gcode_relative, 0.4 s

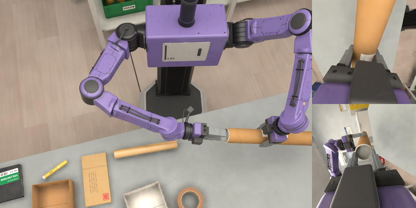R 496 119 220, 9 98 -20, 0 -20 -98, 42. L 497 300 181, 0 -21 -98, -100 0 0, 59. Base. Camera 835 -142 1377, -38 1 -92, 3 100 0

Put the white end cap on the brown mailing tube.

T1 G91 G1 X-0.9 Y15.3 Z-1.8 A0.5 B0.6 C2.6 S42.3
T2 G91 G1 X0.0 Y0.0 Z0.0 A0.0 B0.0 C0.0 S49.1
